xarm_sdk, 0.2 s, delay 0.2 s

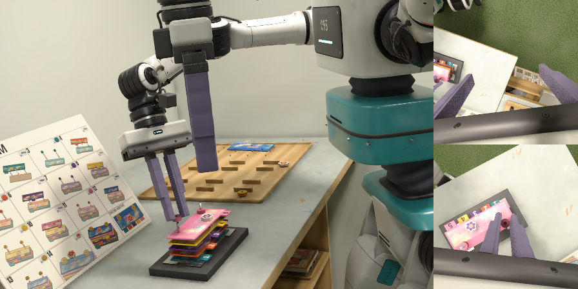R 483 122 108, -16 34 -93, 91 41 0, 17. L 426 397 290, 0 0 -100, 0 100 0, 128. Base. Camera 447 1102 462, -5 -97 -23, -99 8 -11
right.set_servo_cartesian([483.5, 121.8, 107.6, -179.9, -22.1, 114.3])
right.set_gripper_position(114)
left.set_servo_cartesian([426.4, 397.1, 290.2, 180.0, 0.0, -180.0])
left.set_gripper_position(850)
base.move(0.0, 0.0, 0.0)

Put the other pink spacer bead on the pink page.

right.set_servo_cartesian([484.0, 121.5, 92.1, -179.9, -22.1, 114.2])
right.set_gripper_position(81)
base.move(-0.2, 0.0, 0.0)
